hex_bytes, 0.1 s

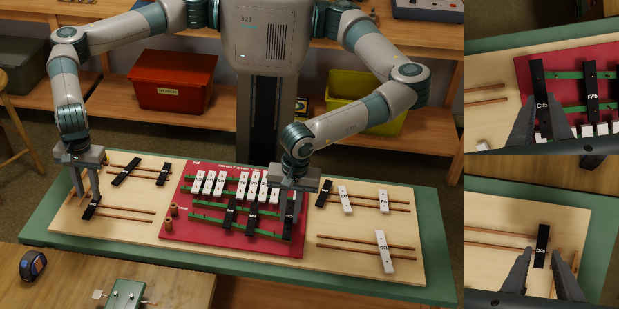R -397 1013 1054, 0 100 0, -98 0 18, 35. L 162 1006 962, 0 100 0, -98 0 18, 21. Base. Camera 1909, 1 64 77, 100 -1 0

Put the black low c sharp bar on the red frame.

80080483B800800800B947FD808823800800800FF5800800800
